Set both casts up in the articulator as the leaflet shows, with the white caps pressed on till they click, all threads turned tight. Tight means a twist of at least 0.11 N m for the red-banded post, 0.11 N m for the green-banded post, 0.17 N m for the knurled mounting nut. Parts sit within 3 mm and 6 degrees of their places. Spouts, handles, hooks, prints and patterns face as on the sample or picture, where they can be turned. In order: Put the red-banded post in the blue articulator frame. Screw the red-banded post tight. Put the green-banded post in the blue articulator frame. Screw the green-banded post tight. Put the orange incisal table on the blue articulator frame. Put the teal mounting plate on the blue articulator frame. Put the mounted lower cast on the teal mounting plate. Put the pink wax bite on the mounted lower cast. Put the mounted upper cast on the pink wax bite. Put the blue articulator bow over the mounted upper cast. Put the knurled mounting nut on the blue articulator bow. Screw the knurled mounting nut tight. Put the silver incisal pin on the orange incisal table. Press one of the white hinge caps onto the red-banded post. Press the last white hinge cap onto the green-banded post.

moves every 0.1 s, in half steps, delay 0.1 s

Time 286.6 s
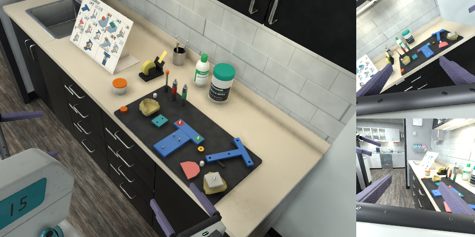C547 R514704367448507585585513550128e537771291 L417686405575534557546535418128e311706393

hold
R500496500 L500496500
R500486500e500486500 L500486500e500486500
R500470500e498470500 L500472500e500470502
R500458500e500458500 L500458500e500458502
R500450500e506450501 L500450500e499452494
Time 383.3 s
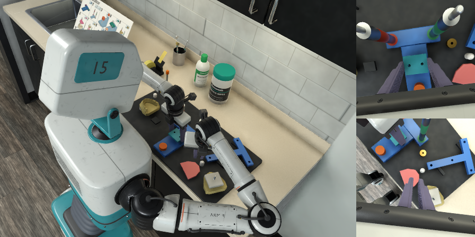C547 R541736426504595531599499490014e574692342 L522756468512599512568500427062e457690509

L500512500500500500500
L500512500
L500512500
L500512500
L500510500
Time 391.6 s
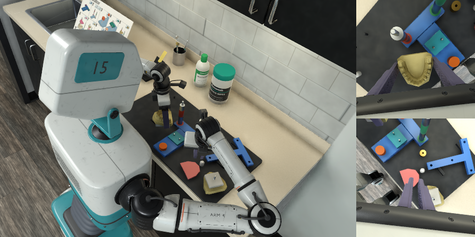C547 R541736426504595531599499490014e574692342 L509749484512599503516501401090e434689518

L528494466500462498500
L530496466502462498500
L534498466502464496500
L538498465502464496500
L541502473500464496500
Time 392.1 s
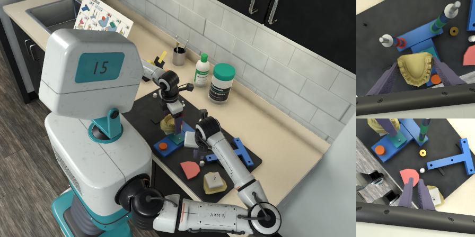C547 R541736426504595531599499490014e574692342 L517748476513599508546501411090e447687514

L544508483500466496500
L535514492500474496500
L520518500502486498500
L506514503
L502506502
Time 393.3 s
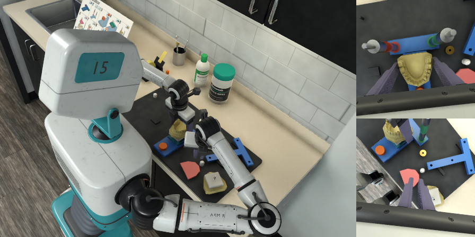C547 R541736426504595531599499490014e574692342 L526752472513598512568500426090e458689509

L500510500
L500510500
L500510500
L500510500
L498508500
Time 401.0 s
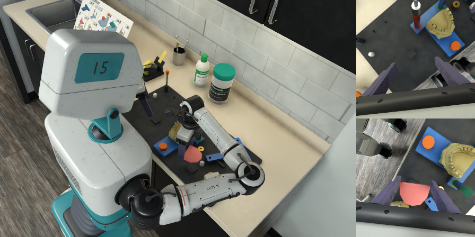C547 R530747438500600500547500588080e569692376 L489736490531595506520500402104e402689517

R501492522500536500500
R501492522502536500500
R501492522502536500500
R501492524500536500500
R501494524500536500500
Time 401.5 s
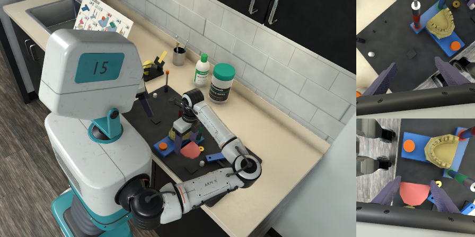C547 R529744444500600501574500567080e567690380 L489736490530595506519500402104e402689517

R501494522500536500500
R501494522500536498500
R501494524500536498500
R501496524502536500500
R501496522502536500500
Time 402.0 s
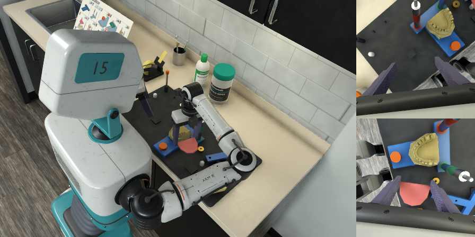C547 R530743450501600500593499538080e564688386 L489736490530595506520500402104e402689517

R501496522500536500500
R501496524500536500500
R499498524500536500500
R501498524502536500500
R501496526502536500500
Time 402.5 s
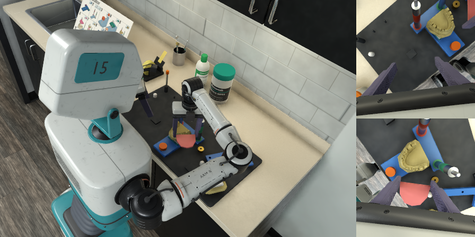C547 R530742457500600500600500504080e562687390 L489736491530595506520500402104e402689517

R501496526500536500500
R499498526500536500500
R501500526500536500500
R501500526500534500500
R499500528502536500500
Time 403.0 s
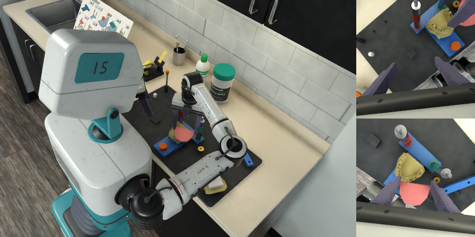C547 R530741464500600500595500470080e558686395 L489736490530595506520500402104e402689517

R500500530502536500500
R502502530500536500500
R502506530500536500500
R499510528500532500500
R499514524500528500500
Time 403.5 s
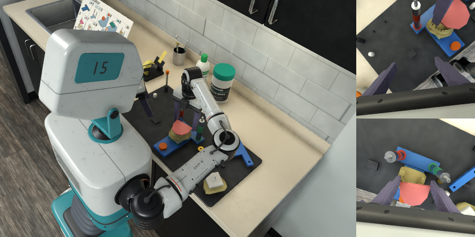C547 R530742472500600500580500439080e553685401 L489736491530595506520500402104e402689517

R500518514502518498500
R500520504502508498500
R502512500
hold
R500500500500500502500
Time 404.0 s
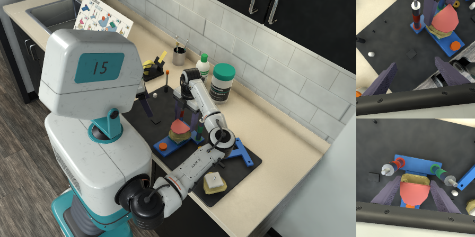C547 R530746475501600500570499428080e551687404 L489736490530595506519500402104e402689517

hold
hold
R500504500498500500500
R500508500
R500512500498502502500
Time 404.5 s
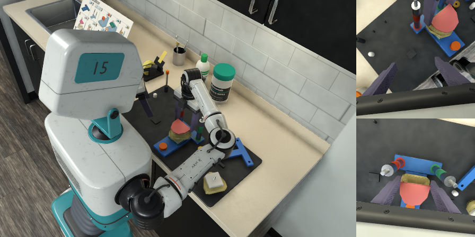C547 R530746475500600500570500428080e551687404 L489736490530595506520500402104e402689517

R502508500
hold
hold
R500502500500500500514
hold
hold
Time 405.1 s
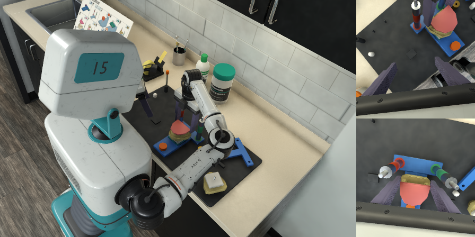C547 R530748475499600499569500428080e551688404 L489736490530595506520500402104e402689517

hold
hold
hold
R502494498
R503480494
R509468477500504498500
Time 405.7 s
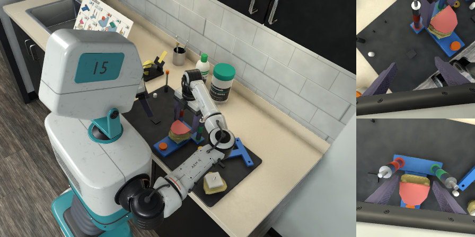C547 R530747475499600499569500428094e551688404 L489736491530595506520500402104e402689517

R519468443501510494500
R529472418503516490487
R533480407505518489500
R533486403503520490500
R535490403503522490500
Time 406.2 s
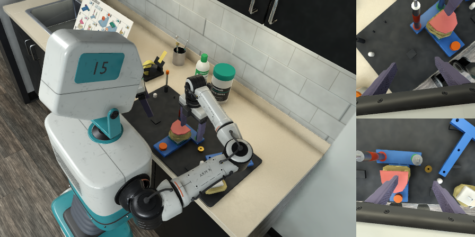C547 R537740457507600502560498420094e561684390 L489736490531595506519500402104e402689517

R535492403505522487500
R537496401505522487500
R537498401505522489500
R537502403505522489500
R539508407505520489500
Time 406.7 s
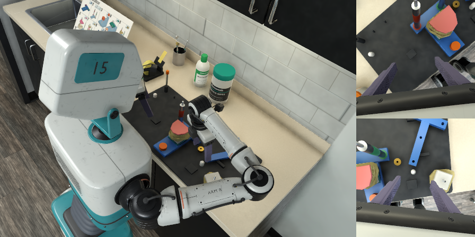C547 R547738430518598506542498409081e572682365 L489736490531595506519500402104e402689517

R540518411505518491500
R535524421505516493500
R526528449503510494500
R517526476500506496500
R507516493
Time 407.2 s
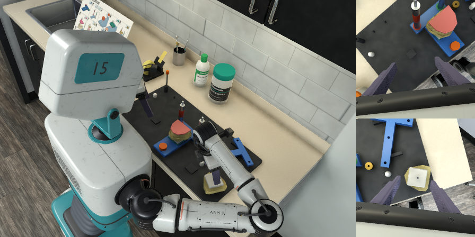C547 R555744411527596508529500404081e574686341 L489736490531595506519500402104e402689517

hold
R500500500
hold
R502504500
R506518501
R508532503
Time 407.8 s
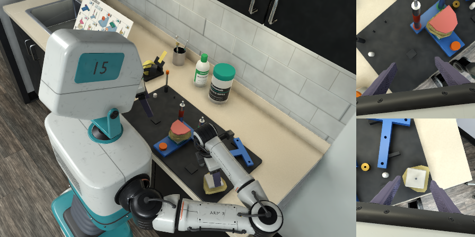C547 R556745411527596507528499404081e574687340 L489736490530595506520500402104e402689517

R510538503
R510536503
R510528501
R506520501
R502510502
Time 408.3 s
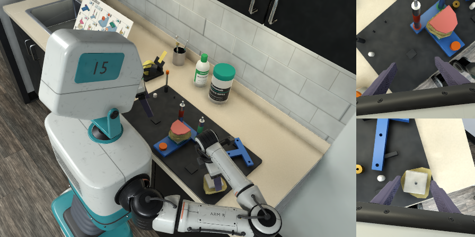C547 R558754412527596507528499404081e574692339 L489736490530595506519500402104e402689517

hold
hold
R500500500500500500472
hold
hold
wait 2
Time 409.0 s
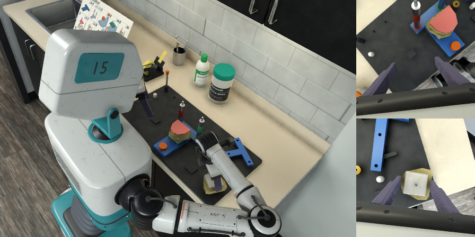C547 R559755412527596507528499404066e574693339 L489736490530595506520500402104e402689517

hold
R500494500
R498478500500496500500
R497460506498490502490
R490452517496480502500
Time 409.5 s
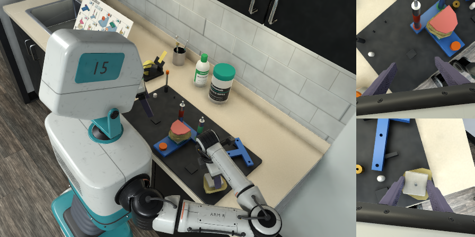C547 R559753412526596508530499405060e574692339 L489736490530595506520500402104e402689517

R483456526494470503500e501472526
R480462533495464505500e500474532
R478468535495464505500e502482530
R478474537496464504500e500488532
R478476537496464504500e500492532
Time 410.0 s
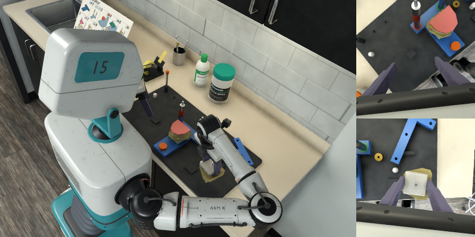C547 R554742420520598509557496418060e574686346 L489736490530595506519500402104e402688517

R480478535496464504500e498490532
R480480535496464504500
R478482535498464504500
R480482533498464502500
R480484533498464502500
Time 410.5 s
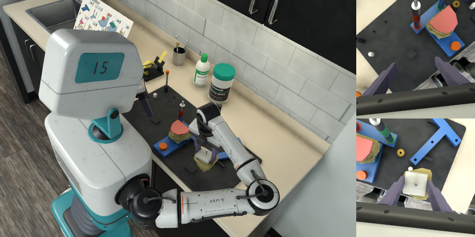C547 R548737429512599512581497442060e573684355 L489736491530595506520500402104e402689517

R480484535500464504500
R480484533500464504500
R480484533500464502500
R480486533500464502500
R478486533502464504500
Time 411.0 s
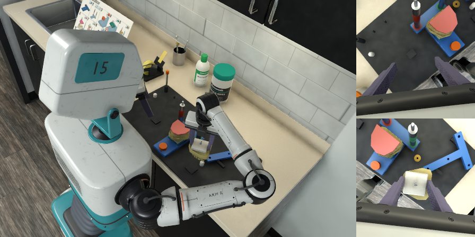C547 R543733438505599514596499473060e572683363 L489736490530595506520500402104e402689517

R478486533502464504500
R480488535502464502500
R480488535502464502500
R478488535504464504500
R478488535504464504500
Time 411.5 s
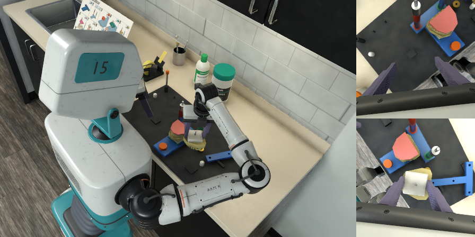C547 R537730448497599516600502507060e570683371 L489736491530595506520500402104e402689517

R478490535504464502500
R478490537506464501500
R476490539506464501500
R476490539506466501500
R475494541506466501500
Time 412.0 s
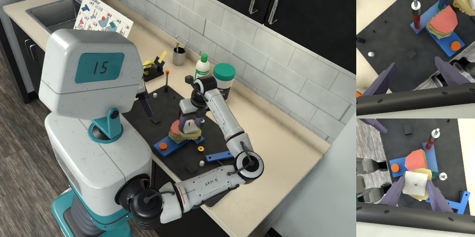C547 R531728458489598518591503541060e567684379 L489736490530595506520500402104e402689517

R475498543508464501500
R475504543508464501500
R478512539508468501500
R483520528506476501500
R491524513504486502500
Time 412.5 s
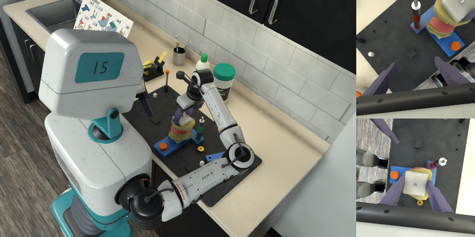C547 R524729469482596519574500567060e563686388 L489736491530595506520500402104e402689517

R496520504502494500500
R500510500502498500500
hold
R500498498500500500500
hold
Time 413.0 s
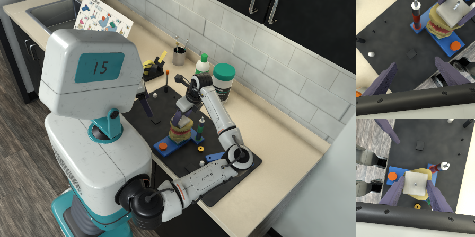C547 R523733470481596520571500571060e563689389 L489736490530595506519500402104e402689517

R500500500
R500504502
R500508502
R500506500
R500502500
R500500500
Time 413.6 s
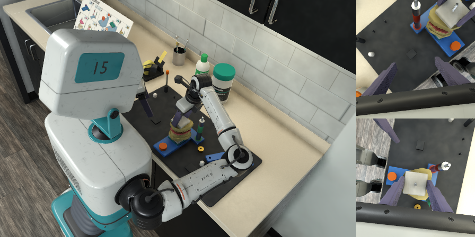C547 R523735470481596520571500571060e563690389 L489736491530595506520500402104e402689517

hold
hold
R500502500500500500513
hold
hold
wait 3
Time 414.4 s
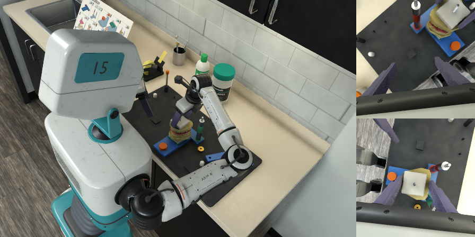C547 R523735470481596520571500571073e563690389 L489736490530595506520500402104e402689517

R502492498
R503474494
R509458491500504500500
R515452488496514500500
R521452487494526499500
R528458485492532499500
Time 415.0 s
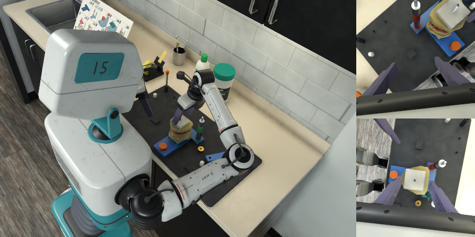C547 R525727468482596520574500567073e563686388 L489736490530595506519500402104e402689517

R534468482492534499500
R540478481492536499500
R544490483494536499500
R544498483494536497500
R542504483494536497500
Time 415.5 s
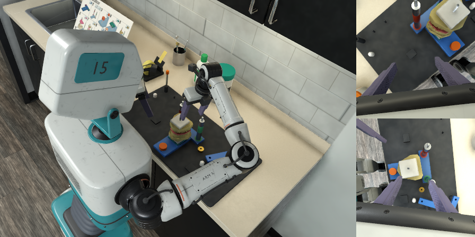C547 R535719464489598518592503540073e564679384 L489736490531595506519500402104e402689517

R543508485496536496500
R541514485496536498477
R539516487496536498500
R539518487498536496500
R537518488498534496500
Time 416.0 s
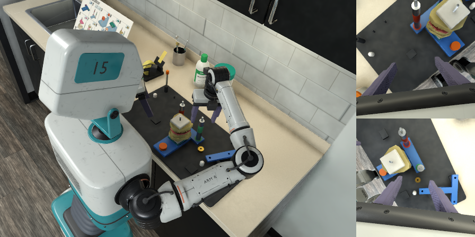C547 R546722459496599516600503507073e566679380 L489736490530595506519500402104e402689517

R535518488498534496500
R535520490498536496500
R535522490500536498500
R535522490500536498500
R533524490500536496500
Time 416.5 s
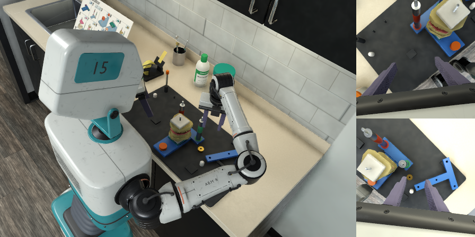C547 R556727456505599514596499473050e568680376 L489736491531595506520500402104e402689517

R533524490500536496500
R533524490502536496500
R533526490502536496500
R531528492502536496500
R533528492504536496500
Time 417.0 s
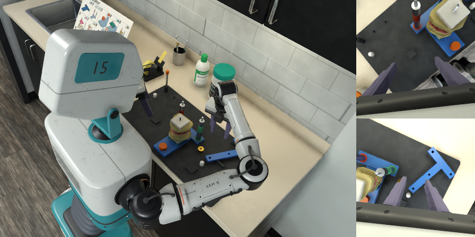C547 R565734454512599512582497442050e569682373 L489736490530595506519500402104e402689517

R533530490504536496500e505504487
R533530490504534496500
R533532492505534495500
R533536492505536495500
R534538494505536495500
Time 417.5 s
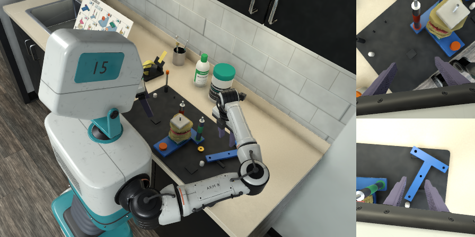C547 R574742451520598510558497418050e570685371 L489736490531595506519500402104e402689517

R534540494505534495500
R528538495505530495500
R520532498504522496500
R512522499502514498500
hold
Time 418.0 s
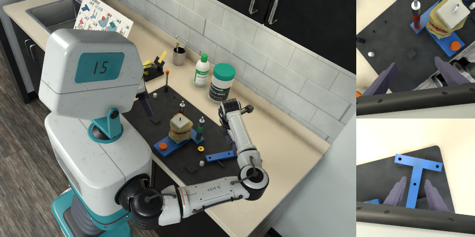C547 R582753450526596508531499405050e571690370 L489736490530595506519500402104e402689517

R500502500
hold
hold
R504512502 L504500520500496500500
R506524503 L509500541500492500500
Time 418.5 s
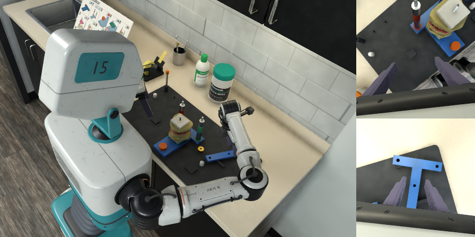C547 R583754450526596507529499404050e571690370 L489736491531595506520500402104e402689517

R508530503 L512500565500486500500
R508528503 L514500581500482500500
R506524501 L512500571500486500500
R504520502 L508502549500492500500
L505500524
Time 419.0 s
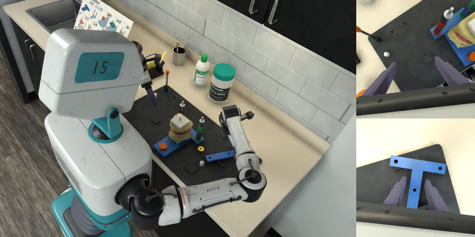C547 R585761451526596507529499404050e571694371 L493736508529595509531499405104e401690517

L501500508502498500500
R500500500
R500500500502502500460
R500500500500502500460
R500500500500500500460
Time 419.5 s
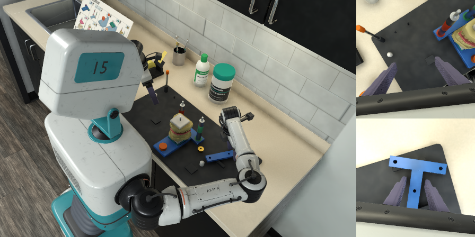C547 R585762451527596508529500404050e571694371 L493736510529595510533500405104e401690517

hold
R500500500500500500460
R500500500
R500496500
R500480500500498500500
R498456500
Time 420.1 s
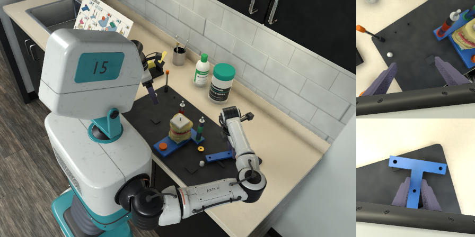C547 R585762451527596507528499404030e571694371 L493736510529595510533500405104e401690517

R492428503500494500500
R483408508500488500500
R467402514500484500500
R454406520500484500500
R439416525498482500500
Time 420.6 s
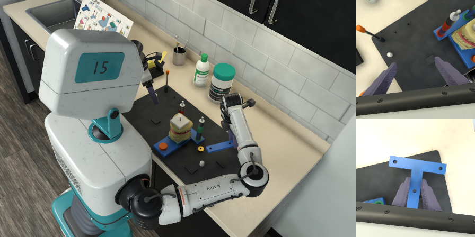C547 R581743452526596510536500407030e570686371 L493736510529595510533500405104e401690517

R427426529498482500500
R419438532500482500500
R411450535500480500500
R406462537500480500500
R404470540500482500500
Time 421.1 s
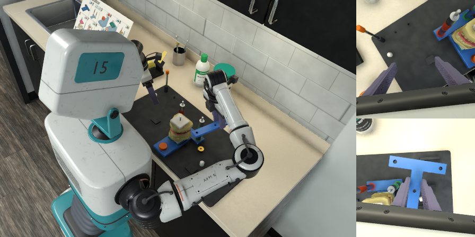C547 R561724460524596513552499415030e565676381 L493736510529595510533500405104e401690517

R402482540500482502500
R402490540502484502500
R408502537502486500500
R421512531500488500500
R452522520500492500500
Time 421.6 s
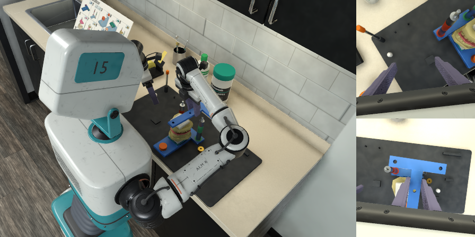C547 R535720471522596517565499424030e555672395 L493736510529595510533500405104e401690517

R481524508
R496516500
hold
hold
hold
